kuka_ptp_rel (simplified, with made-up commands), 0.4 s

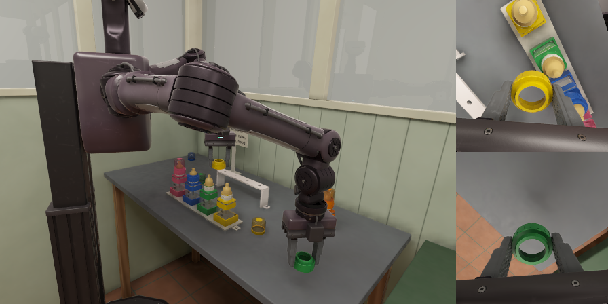R joints 102 71 -121 89 -70 4 -151, 451 -460 101, 0 0 -100, 98 -21 0, 49. L joints 111 14 -109 111 -70 14 85, 385 8 196, 0 1 -100, -98 19 0, 50. Torso joints 771. Base. Camera 79 -915 518, 33 90 -27, 94 -33 4

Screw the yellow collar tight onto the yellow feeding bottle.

R: PTP_REL {A1 0.08, A2 -0.04, A3 0.05, A4 0.22, A5 -0.14, A6 -0.12, A7 0.24}
R: GRIP(39.7)
L: PTP_REL {A1 -1.38, A2 -14.69, A3 1.04, A4 -12.86, A5 0.74, A6 2.68, A7 29.68}
L: GRIP(39.9)
